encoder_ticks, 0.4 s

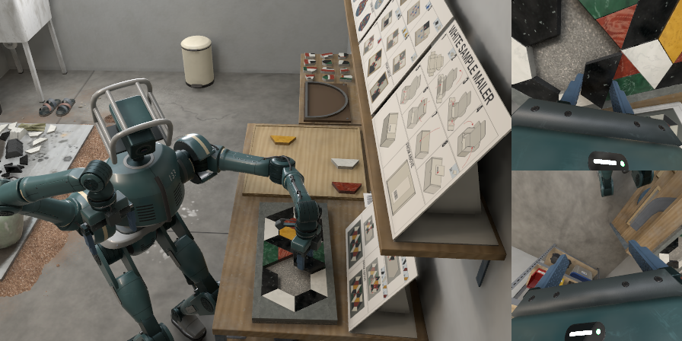R joints -6 137 44 96 -36 108 -142, 320 -266 1161, 0 0 -100, 0 100 0, 110. L joints 90 31 -76 67 84 -104 49, 575 219 894, 1 1 -100, -23 97 1, 48. Torso joints 252. Base. Camera 1299 -648 2130, -58 53 -61, 69 72 -3
1975,3611,2550,3143,1637,3274,429,110,3076,2401,1187,2816,3004,870,2605,48,252,0,0,2048

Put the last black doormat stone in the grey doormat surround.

1975,3611,2550,3143,1638,3274,429,110,3067,2403,1189,2817,3005,876,2604,39,252,0,0,2048
